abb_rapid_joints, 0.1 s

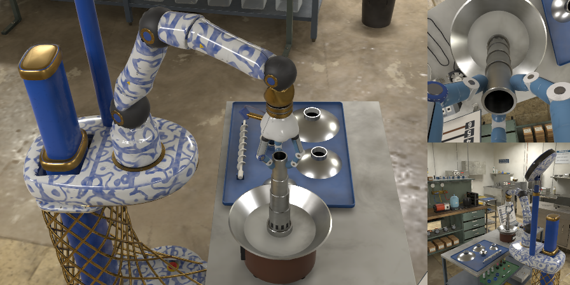R joints 32 21 3 79 -1 79 -65, 478 -239 1145, 1 0 -100, 81 58 1, 30, tips 0 -23 145, 20 12 145, -20 12 145. Torso joints 559. Base. Camera 480 -1330 2123, -11 76 -64, 99 9 -6
MoveAbsJ [32.1,21.1,3.0,79.4,-0.6,79.1,-64.7], vmax, fine, tool0;
g_MoveTo 29.6;
Set_thumb [0.0,-22.6,145.0];
Set_index [19.7,11.8,145.4];
Set_middle [-19.8,11.5,145.2];
Set_torso [559.1];
Set_base [0.0,0.0,0.0];

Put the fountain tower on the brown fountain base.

MoveAbsJ [32.1,21.3,3.0,79.1,-0.6,79.3,-64.7], vmax, fine, tool0;
g_MoveTo 17.0;
Set_thumb [0.0,-20.6,144.0];
Set_index [16.2,9.3,143.9];
Set_middle [-16.3,9.5,143.7];
Set_base [0.1,0.1,0.0];
